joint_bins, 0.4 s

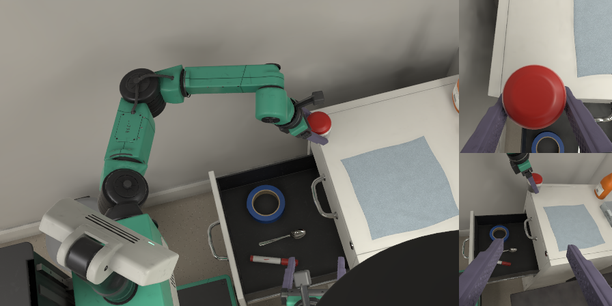R joints 71 52 -38 110 -77 80 -22, 411 -34 1049, 29 71 -64, 95 -27 13, 80. L joints 66 77 -64 95 -108 66 26, 532 342 826, 50 6 -86, 12 -99 0, 61. Torso joints 620. Camera 293 -303 2185, 1 43 -90, 97 -22 -9

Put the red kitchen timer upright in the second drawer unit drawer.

128 127 127 127 128 128 127 255 100 166 114 173 113 92 165 161 128
